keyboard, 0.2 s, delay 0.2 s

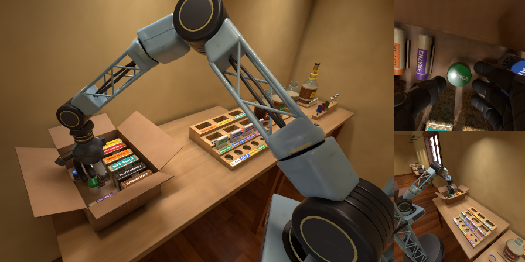R -355 596 573, 1 100 0, -78 1 62, 40, tips 0 -33 176, 30 31 178, 0 31 178, -30 31 178. Base. Camera 667, 3 54 84, 100 -5 0

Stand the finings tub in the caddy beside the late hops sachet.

-
